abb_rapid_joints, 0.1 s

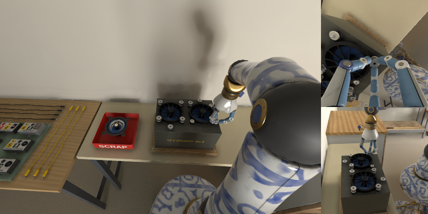R joints -3 6 -18 111 2 63 160, 426 -85 213, 1 0 -100, -100 -9 -1, 19, tips 0 -17 146, 15 9 146, -16 9 146. Torso joints 487. Base. Camera 20 155 711, 69 4 -73, 5 -100 0
MoveAbsJ [-3.5,6.0,-17.9,111.1,2.5,62.9,159.6], vmax, fine, tool0;
g_MoveTo 19.4;
Set_thumb [0.0,-17.4,146.2];
Set_index [15.0,9.5,145.6];
Set_middle [-15.6,8.8,146.1];
Set_torso [486.5];
Set_base [0.0,0.0,0.0];

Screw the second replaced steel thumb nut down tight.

MoveAbsJ [-3.5,6.0,-17.9,111.1,2.4,62.9,159.4], vmax, fine, tool0;
g_MoveTo 4.4;
Set_thumb [0.0,-12.4,144.2];
Set_index [9.0,6.5,143.6];
Set_middle [-9.6,3.8,143.1];
Set_base [-0.1,0.0,0.0];
